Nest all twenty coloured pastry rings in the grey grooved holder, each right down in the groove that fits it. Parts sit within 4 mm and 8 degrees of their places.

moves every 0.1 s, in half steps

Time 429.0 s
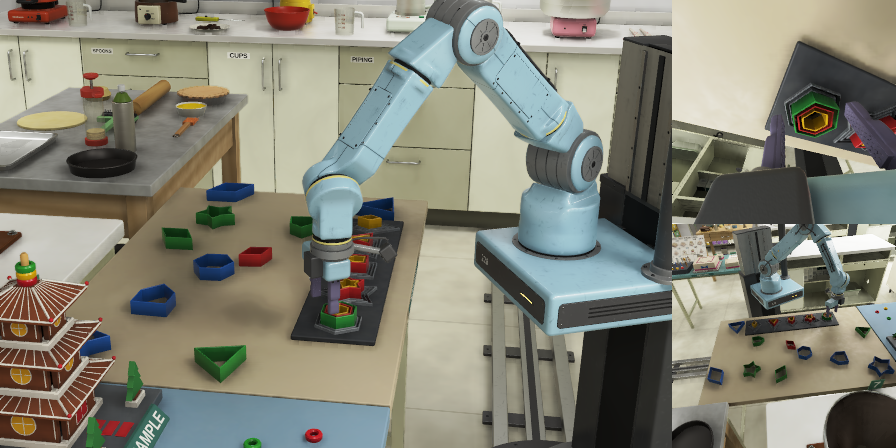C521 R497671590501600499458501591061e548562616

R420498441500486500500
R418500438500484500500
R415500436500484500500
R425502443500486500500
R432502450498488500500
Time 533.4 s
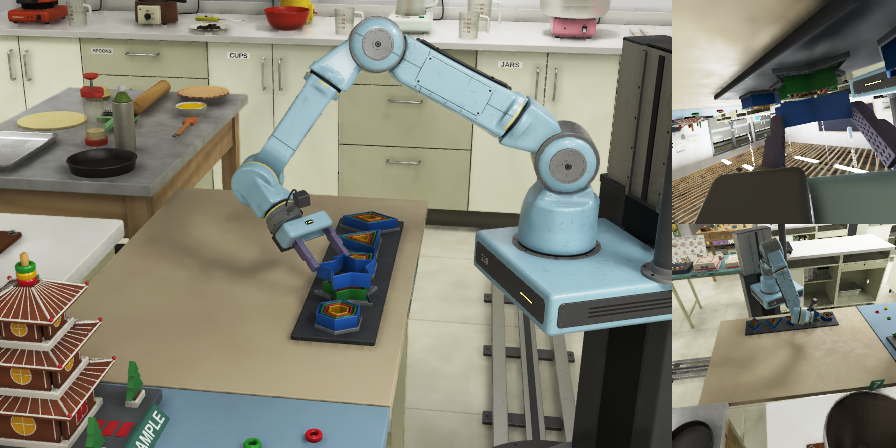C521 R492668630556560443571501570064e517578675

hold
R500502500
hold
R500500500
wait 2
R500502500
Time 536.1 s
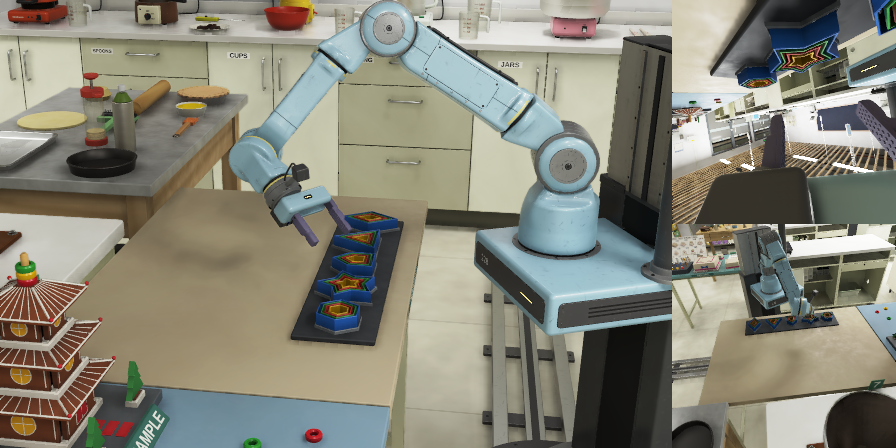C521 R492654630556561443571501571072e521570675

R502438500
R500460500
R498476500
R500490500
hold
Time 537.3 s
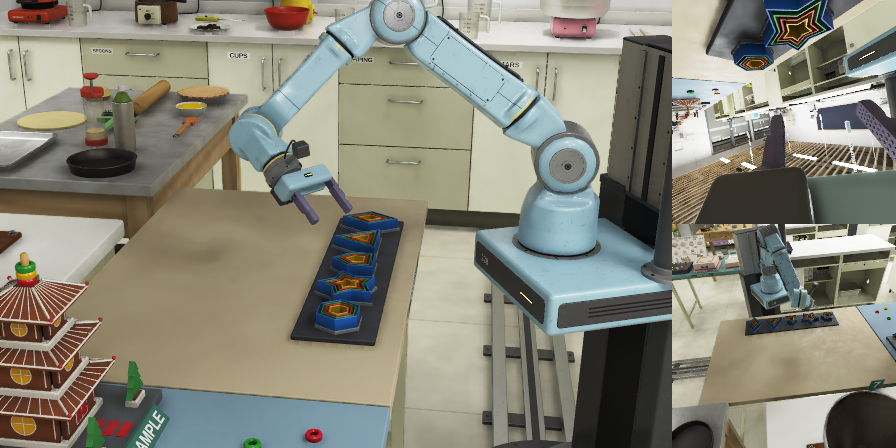C521 R492646630556560443571501571072e526565675

done
